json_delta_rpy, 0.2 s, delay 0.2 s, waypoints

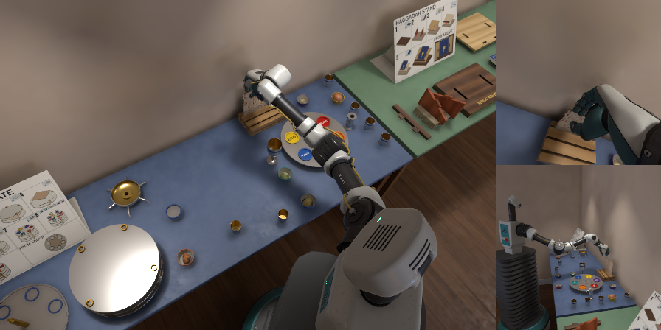R 502 -717 212, 20 2 -98, 67 -73 12, 17, tips 15 31 124, 21 62 125, 4 63 126, -12 64 121, -27 65 109. Base. Camera 212 237 1268, 15 -50 -85, -95 -32 2

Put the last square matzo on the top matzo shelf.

{"arm": {"position": {"x": -18.1, "y": -61.7, "z": 2.0}, "rotation": {"roll": -12.8, "pitch": -0.7, "yaw": 6.1}, "grip": 0.18, "thumb": {"thumb_x": 0.2, "thumb_y": 0.3, "thumb_z": -0.3}, "index": {"index_x": 0.1, "index_y": 0.4, "index_z": 0.0}, "middle": {"middle_x": -0.3, "middle_y": 0.8, "middle_z": -0.7}, "ring": {"ring_x": 0.0, "ring_y": -0.1, "ring_z": 0.0}, "little": {"little_x": -0.1, "little_y": -0.2, "little_z": 0.0}}, "base": {"forward": -0.1, "left": -0.2, "turn_left": 0.0}}
